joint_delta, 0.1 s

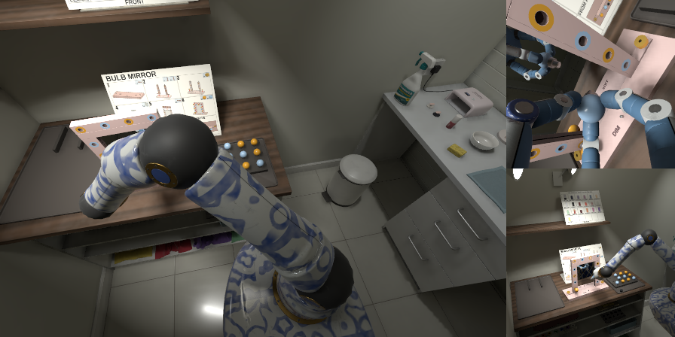R joints -52 41 15 99 -87 60 -53, 487 410 179, 83 -9 -55, -55 1 -83, 23, tips 0 -19 146, 17 10 146, -17 10 146. Torso joints 582. Base. Head -10 55. Camera 11 139 755, 56 -10 -82, -17 -99 0

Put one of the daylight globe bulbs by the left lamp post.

R397625446416372585613485t500509496i486494494m512493494 B500500500 E500500
